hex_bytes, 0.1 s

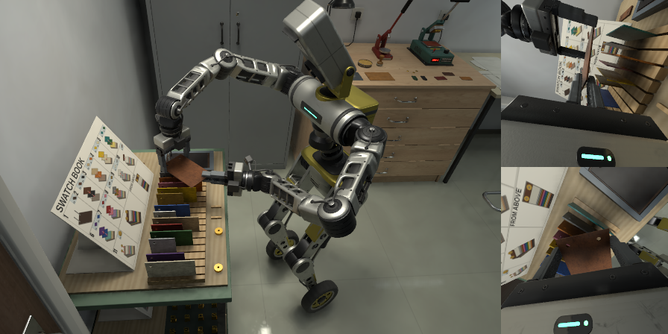R -215 756 894, 0 100 0, 64 0 77, 89. L -108 763 833, -100 0 9, 0 100 0, 11. Base. Camera 915, 3 65 76, 100 -5 0

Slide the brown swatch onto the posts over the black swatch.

800800800800800800517800800800800800800DF8800800800
